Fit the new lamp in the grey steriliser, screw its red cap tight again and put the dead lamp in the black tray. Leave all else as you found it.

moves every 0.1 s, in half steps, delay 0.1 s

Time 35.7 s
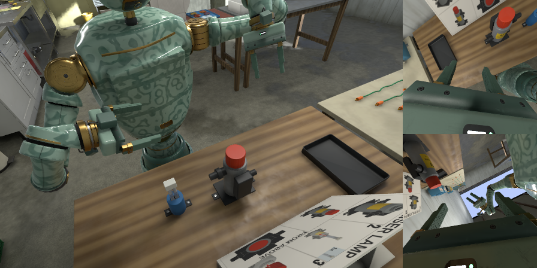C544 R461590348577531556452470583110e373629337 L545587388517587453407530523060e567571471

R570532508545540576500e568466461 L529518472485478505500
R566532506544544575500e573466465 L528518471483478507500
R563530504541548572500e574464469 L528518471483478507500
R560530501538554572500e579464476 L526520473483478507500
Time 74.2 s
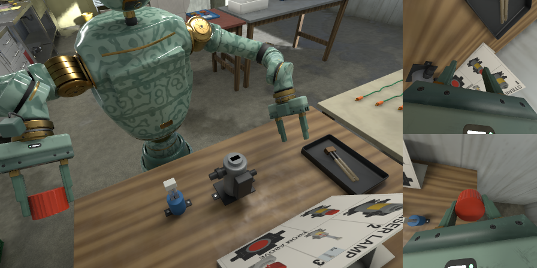C544 R421591291521568430424467444054e338561333 L561630362519575437567443452060e562604468

L385460465509548453500
L384460466511546454500
L384462466512546452500
L384464466512546452500
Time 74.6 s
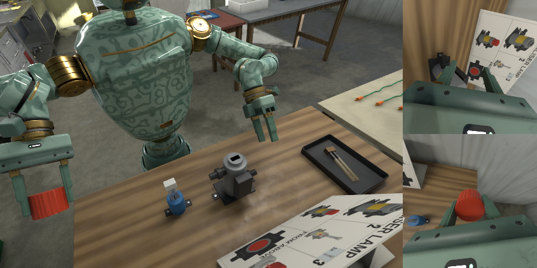C544 R421591291521568430424467444054e338561333 L538622355522572435524431432060e561605452

L381468466513548451500
L381472466513546451500
L383484468515546449500
L381496466516546448500
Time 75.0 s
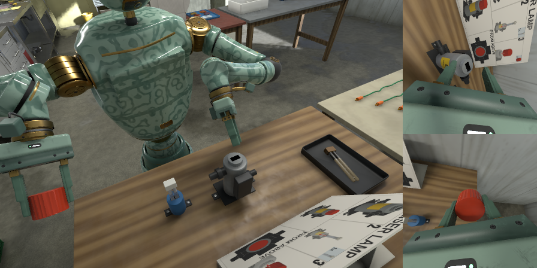C544 R421591291521568430424467444054e338561333 L513616348525570433475438426060e556602428

L380508468516546448500
L380516468515546449500
L383522468515544449500
L384524469515542449500e403490422
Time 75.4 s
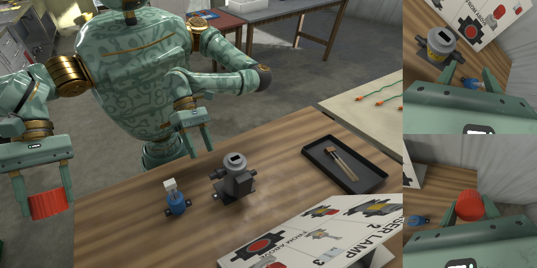C544 R421591291521568430424467444054e338561333 L488618341529567431432464436060e541597405

L396522474515538455500e409494437
L415520479513532464500
L439516485509522474500
L461510490506514484500
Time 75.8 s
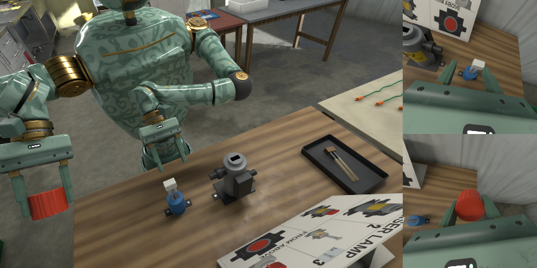C544 R421591291521568430424467444054e338561333 L468622335532564430411495455060e522595391

L480504496504508493500
hold
hold
hold
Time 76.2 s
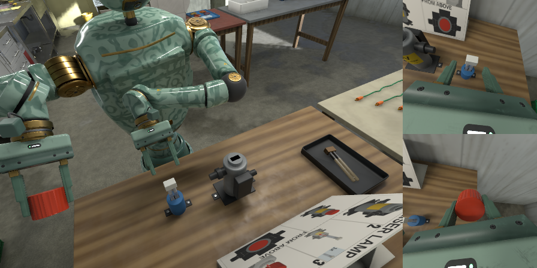C544 R421591291521568430424467444054e338561334 L464623334532563430409501459060e517594389

hold
L502502494
L503508487
L507514477
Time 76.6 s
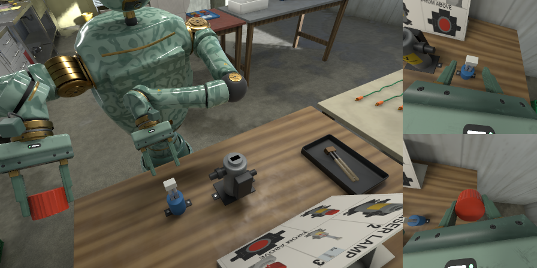C544 R421591291521568430424467444054e338561334 L465624333532563430409500459060e517594389

L508518470498498499500
L509520468
L509520471
L509516481
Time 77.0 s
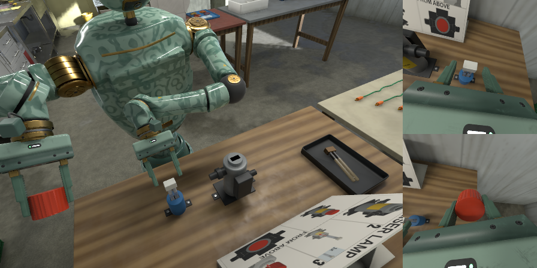C544 R421591291521568430424467444054e338561333 L466628327533563430409501458060e517595389

L506510490
L504504495
hold
hold
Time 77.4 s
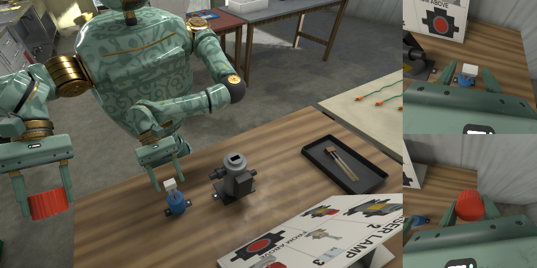C544 R421591291521568430424467444054e338561333 L467630325533563430409500458060e517596389

L499500502500500500460
L499500502500500500460
L499500502500500500460
L499498502500500500490
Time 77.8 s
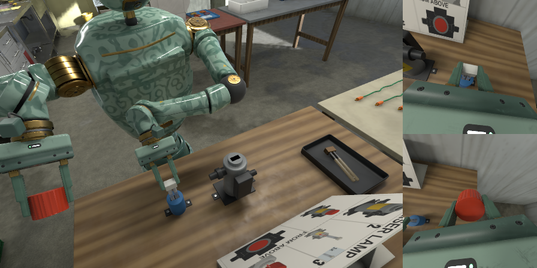C544 R421591291521568430424467444054e338561334 L467630325533563430409500458032e517596389

L500498500500500500490
L500498500500500500490
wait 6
L500498503
hold
hold
hold
L499496502
L499490502
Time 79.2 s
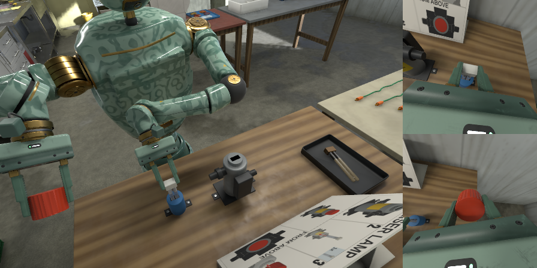C544 R421591291521568430424467444054e338561334 L467630325533563430409501458032e517596389

L499480502
L502470501
L502456501
L499446502
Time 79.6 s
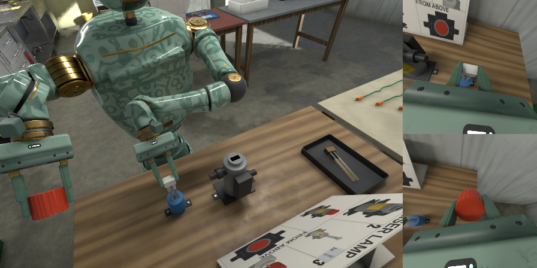C544 R421591291521568430424467444054e338561334 L467625325533563430409501458032e517594389

L499434502
L502426501
L507416504
L518412507
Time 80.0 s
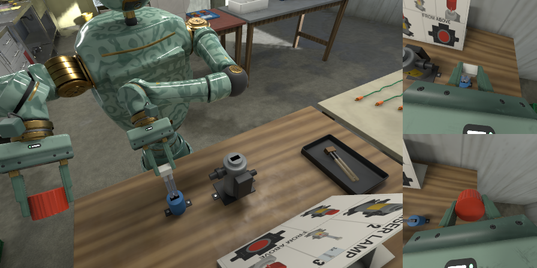C544 R421591291521568430424467444054e338561334 L468611325533563430409501458032e517588387

L533412510500500503500
L551414515
L567426521e554462526
L578440525e561476534
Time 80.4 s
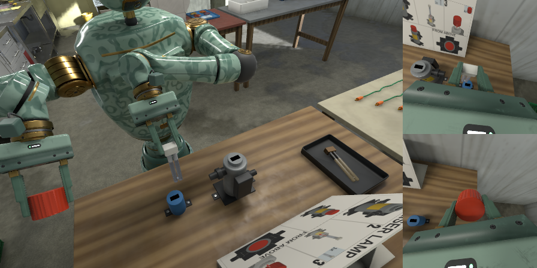C544 R421591291521568430424467444054e338561334 L476593327532564429409499459032e523577389

L586458526e565492541
L588474526e566504546
L593490527e566520552
L593500527e562530556
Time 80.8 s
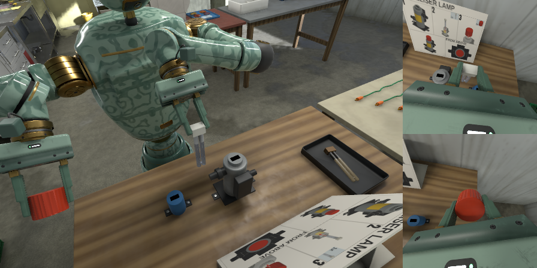C544 R421591291521568430424467444054e338562334 L494585333532563429409500459032e537575397

L593504527e555536558
L588504526e550534559
L577502524e541530554
L564502521
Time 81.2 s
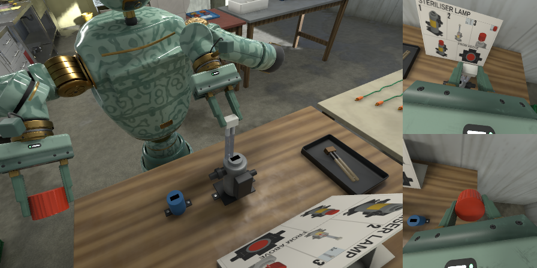C544 R421591291521569430424467444054e338561334 L513586338532563430409500459032e549582409

L546500514
L529500509
L515500505
hold
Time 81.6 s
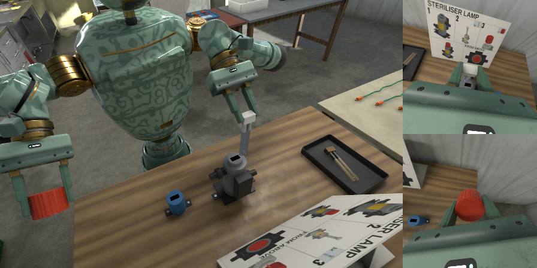C544 R421591291521568430424467444054e338561334 L521587340532563430409500458032e554585417

hold
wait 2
L492500501
L485502503
L475506502
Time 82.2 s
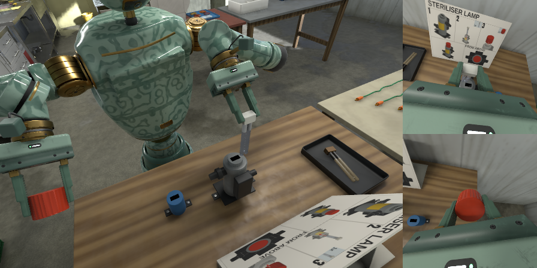C544 R421591291521568430424467444054e338561334 L521587340532563430409500458032e555585417

L469510502
L472514502
L482516503
L492518503
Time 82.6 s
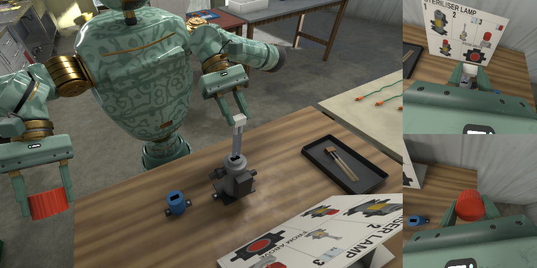C544 R421591291521568430424467444054e338561334 L515589341532563430409500458032e553585415

L499518502
L500514500
L500510500
hold
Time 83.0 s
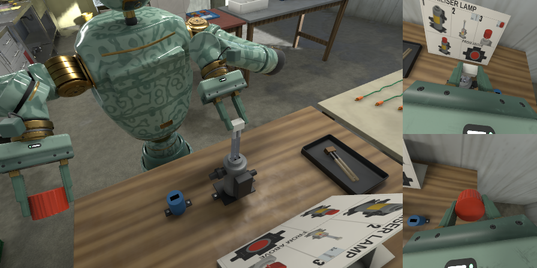C544 R421591291521568430424467444054e338561334 L515593341532563430409500458032e553587415

hold
hold
L500510503
L500522503
L499544502e495540506
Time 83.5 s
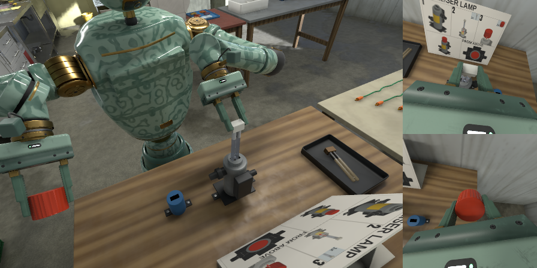C544 R421591291521568430424467444054e338561334 L515594341532563430409500458032e553588415

L500558500e492554512
L500572500501500498500
L500576503
L500576503
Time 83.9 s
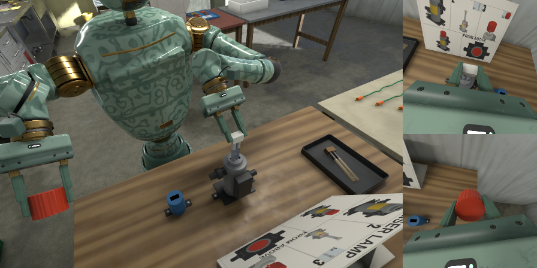C544 R421591291521568430424467444054e338561334 L515605341532563430409500458032e552598418

L499566502
L499550502
L500536503
L502522501
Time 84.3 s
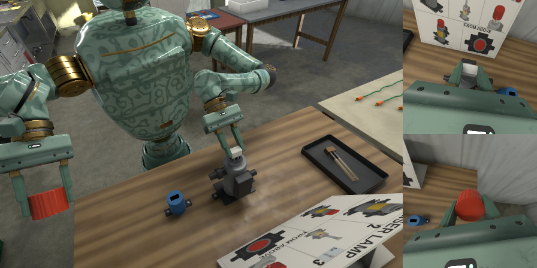C544 R421591291521569430424467444054e338561334 L515619341533563430409500458032e551606422

L500512500
hold
hold
hold
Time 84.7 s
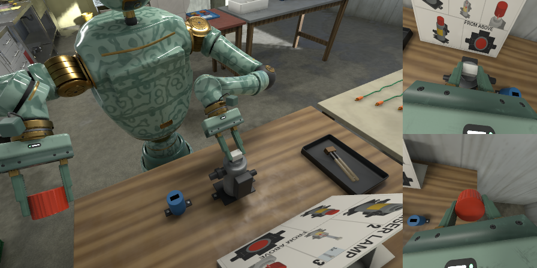C544 R421591291521568430424467444054e338561334 L515622341533563430409501458032e551608423

R513502506503500500500 L499504502500500500528
R529504512507500501500 L499502502
R551506523512500505500 L499492504
R573510534516498506500 L495486512
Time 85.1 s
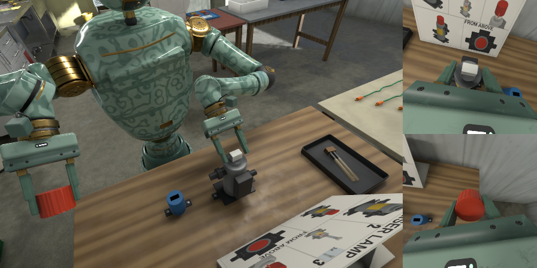C544 R425592293521571433424468443054e341559332 L515622341533563430409501458060e551608423

R593514546522498505500 L491480519
R607518553526500507500 L493474526
R615520557528500508500 L501468533502500501500
R615520559528498508500 L515468534
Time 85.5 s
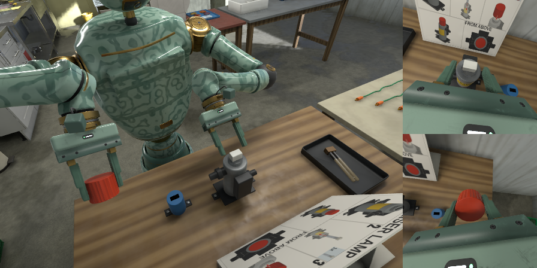C544 R445595302516582445426474439054e362546323 L514618345533563430409501458060e551607423

R614522561528498508500 L537472534
R614522564528500508500 L555480531
R612524563528500508500 L570484529
R611526564528500508500 L579486528
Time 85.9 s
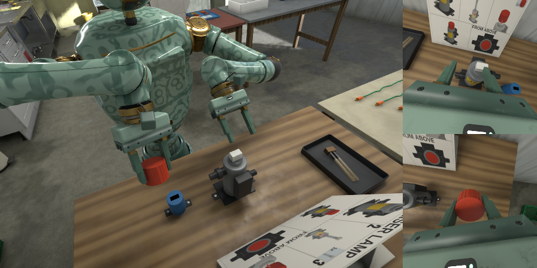C544 R470600314511592462427481434054e391541320 L522613352533564430409500458060e557603431

R610528563526500507500 L583488526502500501500
R610528566526500507500 L584488528e523484583
R610528566527500505500 L584486528e517486581
R607530563526500507500 L584488528
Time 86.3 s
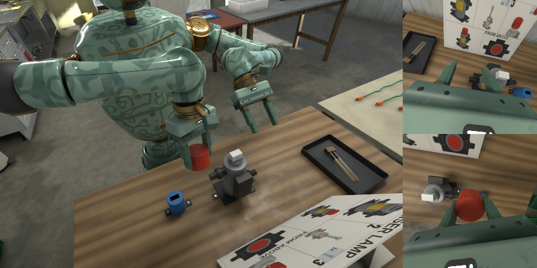C544 R493606328505598481428490431054e417545323 L540610358532565431409500458060e563599448

R595526555525498505500 L584488528
R579520547520498504500 L584488528
R556514533514500502500 L583486526500500500500
R536508520507500501500 L580486527
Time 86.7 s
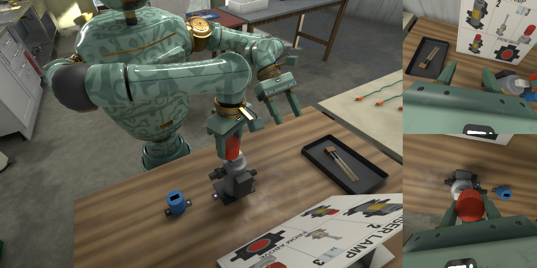C544 R512611339500600498429499430054e438553332 L558608363532565431409500458060e565595463

R515502507503500500500 L570488523
R504500501 L557490520
L541492514
L526496509
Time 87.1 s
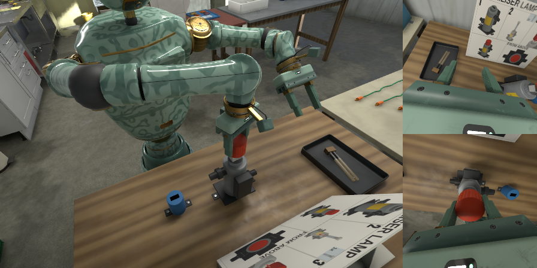C544 R515612340500600500429500430054e443555336 L571606367532565431409500458060e565590473

L513498506
hold
hold
hold
hold
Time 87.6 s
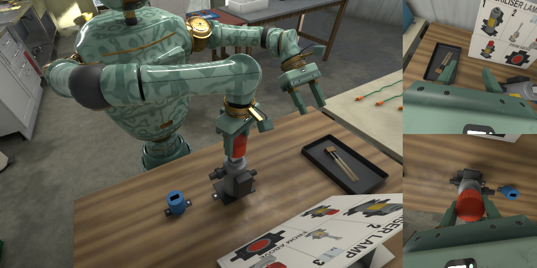C544 R515612340500600500429500430054e443555336 L574606368532565431409500458060e565589475

hold
L498498499
hold
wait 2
R499504502
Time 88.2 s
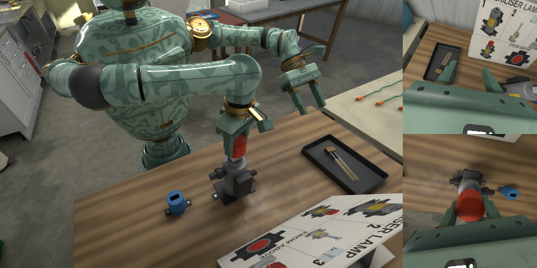C544 R515612340500600500429500430054e443555336 L574606368532565431409500458060e565589475

R499512502
R499522502 L497500500
R500530500
R500528500 L499500502502500501500
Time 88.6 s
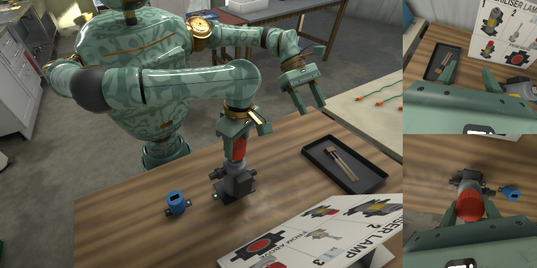C544 R515616340500600500429500430054e443556336 L574606368532565431409500458060e565589475

R499524502
R499518502
R499514502
R500510500
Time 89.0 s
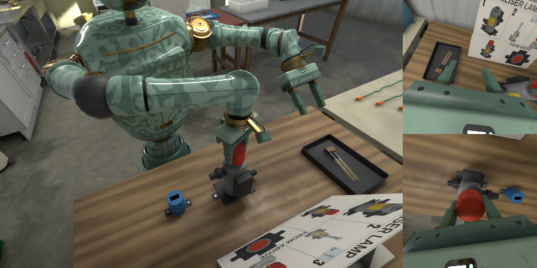C544 R515621340500600500429500430054e444559335 L574606368532566431409500458060e565589475

R500506500
hold
hold
R499500502500524500500
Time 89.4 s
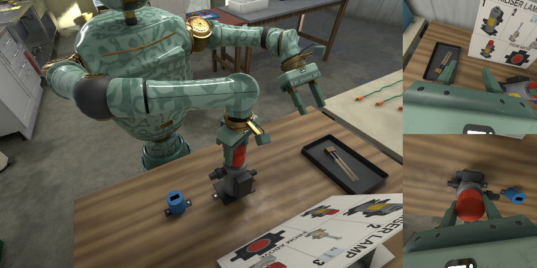C544 R515622340500600500428500430054e444560335 L574606368532566431409500458060e565589475

R499500502500550500500
R499502502497580500500
R499502502497602500500
R500502503497612500500
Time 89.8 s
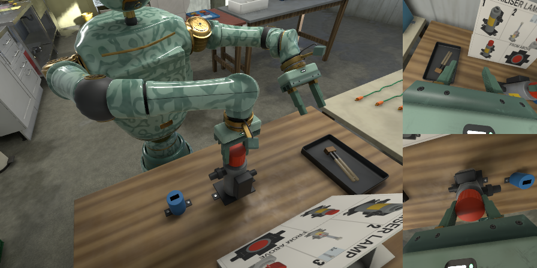C544 R515622340500600500406500466054e444561334 L574606368532566431409500458060e565589475

R500502503497614500500
R500502503497614500500e500516497 L500498500
R500502503497614500500
R502502501497616500500
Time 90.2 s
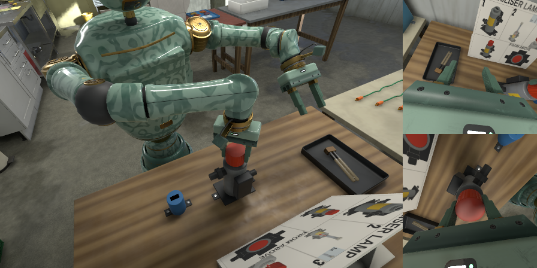C544 R515622340500600501411500546054e443563334 L574606368532566431409500458060e565589474

R502502501497616500500
R503502503497614500500
R504502501497614500500
R504502501496614502500
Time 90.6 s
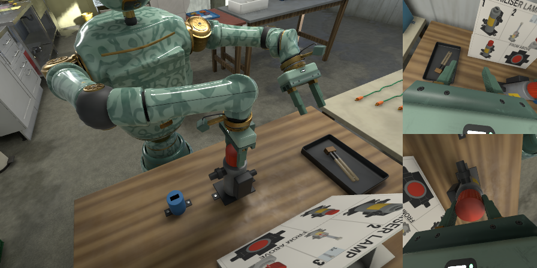C544 R514622340501600501474499597054e443565333 L573606368532566431409500458060e565589474

R503502500496614502500
R503502500496614502500
R503502500496616502500e502518501
R504502498496616502500
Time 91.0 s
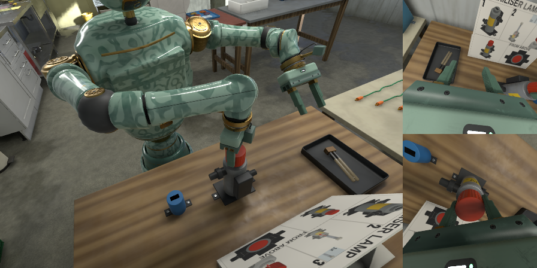C544 R515622341501600501554498584054e443567333 L574606368532566431409500458060e565589474

R504502498496614502500
R503502497496614502500
R501502498496614502500
R501502498497614503500
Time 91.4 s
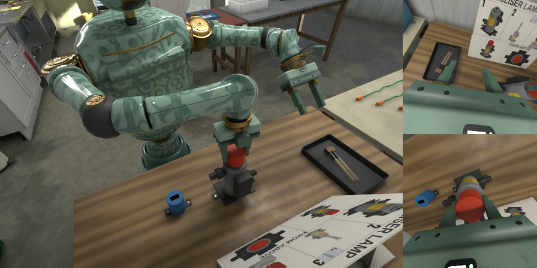C544 R515622341501600501598499518054e443571332 L574606368532566431409500458060e565589474

R501502498497616503500
R501502498497616503500e509522508
R498502499499614502500
R498502499499614502500
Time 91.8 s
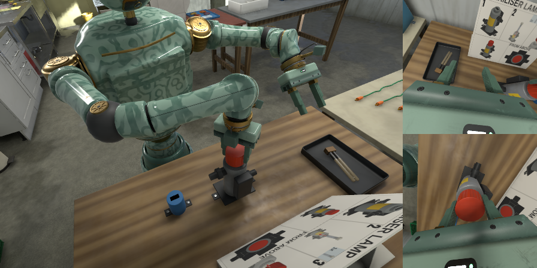C544 R515623341501600500580499439054e443575332 L574606368532566431409500458060e565589474

R498502499499612502500
R499502502499594502500
R499502502499568502515
R499502502500516500500
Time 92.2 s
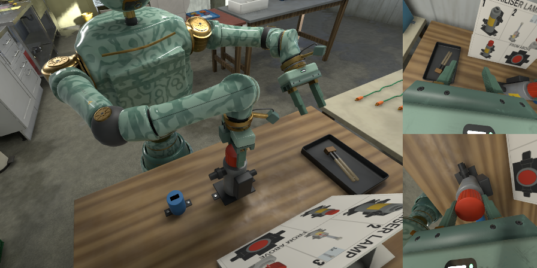C544 R515623340501600500519500402057e444579333 L574606368532566431409500458060e565589474

R497500500500466500500
R498498499499424502500
R498498499500398503500
R499498502502386501500
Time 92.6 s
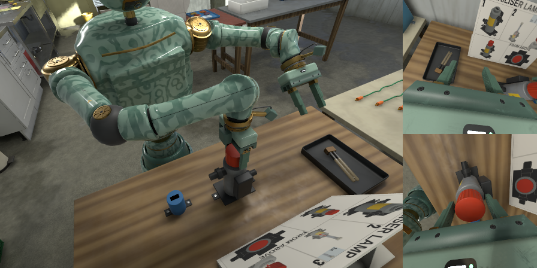C544 R515623340500600500548500412069e444578333 L574606368532566431409500458060e565589474

R499498502502384501500
R498498499500384500500e498486499
R498498499500382500500
R500498500502384501500
